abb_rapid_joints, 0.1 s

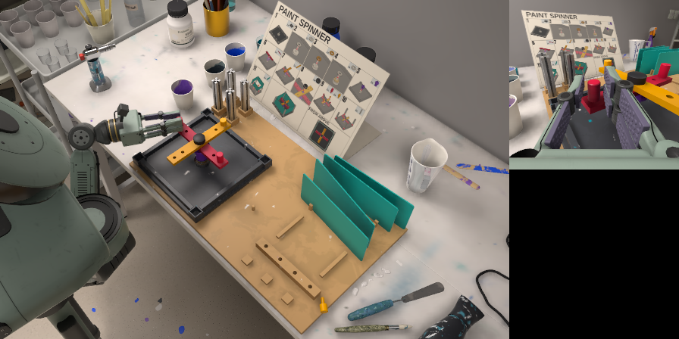R joints -111 24 46 123 77 78 41, 580 270 134, 90 -43 0, -43 -90 0, 27. Torso joints 590. Camera 146 -634 1195, 37 48 -80, 78 -62 -1
MoveAbsJ [-110.6,24.2,45.9,123.3,77.0,78.5,41.2], vmax, fine, tool0;
g_MoveTo 26.7;
Set_torso [589.8];

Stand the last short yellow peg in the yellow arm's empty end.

MoveAbsJ [-109.4,26.9,45.0,123.8,76.1,77.4,38.8], vmax, fine, tool0;
